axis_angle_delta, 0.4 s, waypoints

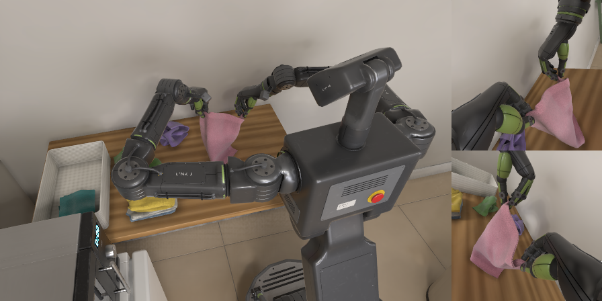R 459 119 1097, 3 16 -99, 74 66 13, 1, tips 14 46 125, 21 63 125, 4 60 127, -12 54 122, -28 56 109. L 460 270 1142, 7 -15 -99, -77 62 -15, 0, tips 14 -38 125, 19 -53 126, 3 -49 126, -13 -48 122, -28 -49 109. Base. Camera -444 442 1863, 68 -19 -71, -29 -95 -3

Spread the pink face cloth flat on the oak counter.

right position: 1.5 -2.2 2.9; rotation: 0.06 0.04 -1.00 7.4; gripper: 0.0; thumb: 0.3 2.1 -0.9; index: 0.0 -1.0 -0.3; middle: 0.1 -1.1 -0.4; ring: 0.0 0.1 0.0; little: 0.0 0.0 0.0
left position: 1.2 -1.0 1.6; rotation: -0.13 0.13 0.98 7.0; thumb: 0.3 -2.4 -1.0; index: 0.0 1.5 -0.6; middle: 0.1 0.9 -0.4; ring: 0.0 0.0 0.0; little: 0.0 0.0 0.0
base: 0.0 0.0 0.0
